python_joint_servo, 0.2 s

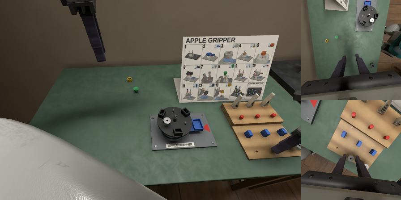R joints 93 49 -106 87 -87 76 -15, 510 -304 46, 0 0 -100, 80 -61 0, 39. L joints 122 63 -93 103 -69 111 -5, 399 329 307, 0 0 -100, -75 -66 0, 39. Torso joints 395. Base. Camera 140 35 511, 59 29 -76, 44 -90 0
right.servo_j([1.624, 0.862, -1.853, 1.525, -1.527, 1.334, -0.266])
right.gripper.move(0.039)
left.servo_j([2.131, 1.098, -1.628, 1.804, -1.209, 1.935, -0.088])
left.gripper.move(0.039)
torso.move(0.395)
base.move(0.000, 0.000, 0.000)

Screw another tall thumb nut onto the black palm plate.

right.gripper.move(0.000)
